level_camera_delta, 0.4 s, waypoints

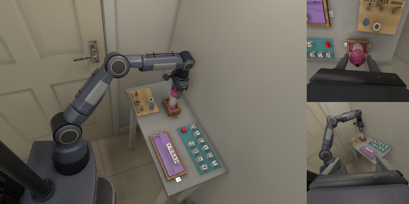R 33 549 64, 15 46 88, 96 14 -23, 110. L 213 798 697, 0 100 0, -34 0 94, 56. Base. Camera 944, 9 79 61, 99 -11 0

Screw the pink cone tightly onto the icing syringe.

R500500500500500500500 L500499500500393500500 B501500499
